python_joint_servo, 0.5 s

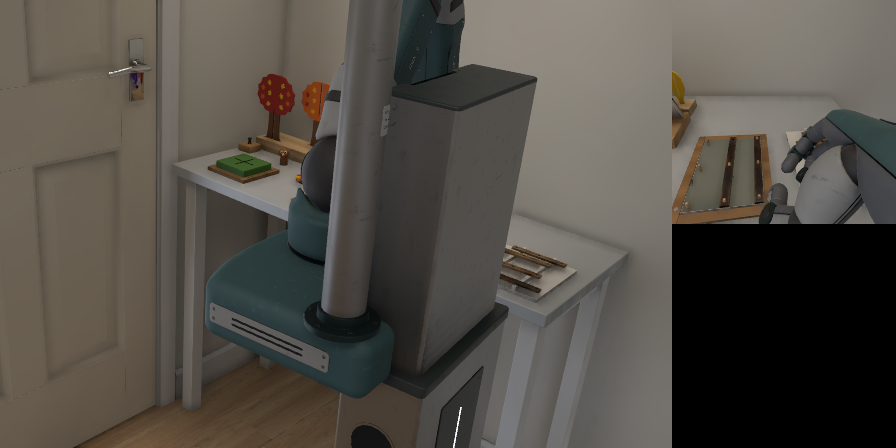R joints 87 26 140 -35 50, 123 -475 123, 48 -33 -82, -56 -83 0, 7, tips 18 31 106, 18 63 108, 6 43 74. Torso joints 606. Base. Camera -461 869 681, 48 -79 -39, -83 -55 9
arm.servo_j([1.513, 0.457, 2.435, -0.613, 0.866])
arm.gripper.move(0.007)
arm.move_thumb(0.018, 0.031, 0.106)
arm.move_index(0.018, 0.063, 0.108)
arm.move_middle(0.006, 0.043, 0.074)
torso.move(0.606)
base.move(0.000, 0.000, 0.000)

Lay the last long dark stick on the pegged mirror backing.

arm.servo_j([1.511, 0.458, 2.434, -0.613, 0.867])
arm.move_index(0.018, 0.063, 0.107)
base.move(-0.147, -0.012, 0.165)
